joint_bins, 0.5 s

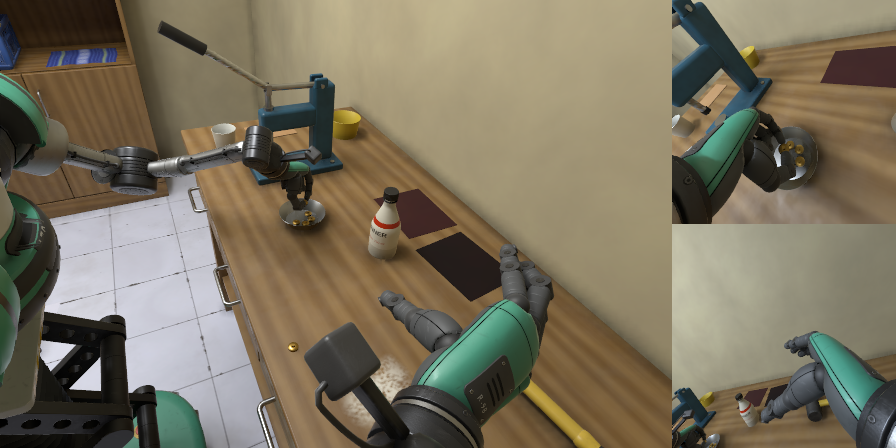R joints 19 50 30 106 -80 58 -152, 515 -359 1188, 38 87 -32, 90 -25 36, 96, tips 15 -12 123, 21 106 124, 4 106 125, -13 107 122, -28 104 102. L joints 49 26 -40 102 9 -103 86, 579 165 900, 16 -14 -98, -66 -75 0, 6, tips 18 -31 106, 18 -60 108, 6 -45 64, -10 -43 57, -22 -42 52. Torso joints 237. Camera 300 -540 1454, 36 69 -63, 91 -42 5

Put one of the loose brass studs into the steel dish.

128 128 128 128 128 128 128 255 128 128 128 128 128 128 128 128 128 128 128 128 128 128 128 124 132 130 128 128 132 128 10 128 128 128 128 128 128 128 128 130 128 129 131 129 129 129 128
